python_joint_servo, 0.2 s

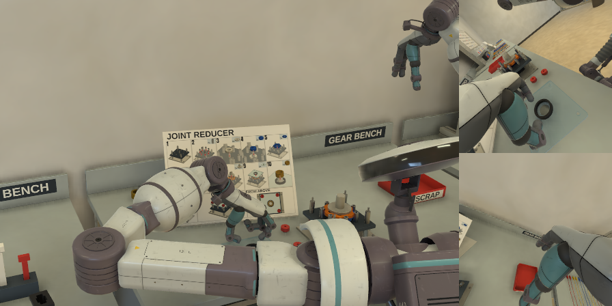R joints 149 41 -56 92 -102 113 -135, 720 -221 459, 0 0 -100, 100 0 0, 119, tips 21 -13 152, 30 130 154, 6 130 155. L joints 132 83 -87 127 121 -67 -45, 531 284 35, 0 -2 -100, -9 100 -2, 32, tips 24 -22 136, 24 -94 138, 9 -54 93. Torso joints 246. Base. Camera -960 575 959, 91 -14 -39, -14 -99 2
right.servo_j([2.598, 0.722, -0.977, 1.611, -1.784, 1.975, -2.360])
right.gripper.move(0.119)
right.move_thumb(0.021, -0.013, 0.152)
right.move_index(0.030, 0.130, 0.154)
right.move_middle(0.006, 0.130, 0.155)
left.servo_j([2.296, 1.450, -1.514, 2.209, 2.106, -1.172, -0.793])
left.gripper.move(0.032)
left.move_thumb(0.024, -0.022, 0.136)
left.move_index(0.024, -0.094, 0.138)
left.move_middle(0.009, -0.054, 0.093)
torso.move(0.246)
base.move(0.000, 0.000, 0.000)

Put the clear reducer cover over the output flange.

left.servo_j([2.265, 1.463, -1.525, 2.248, 2.076, -1.131, -0.786])
left.move_index(0.023, -0.094, 0.138)
left.move_middle(0.009, -0.055, 0.092)
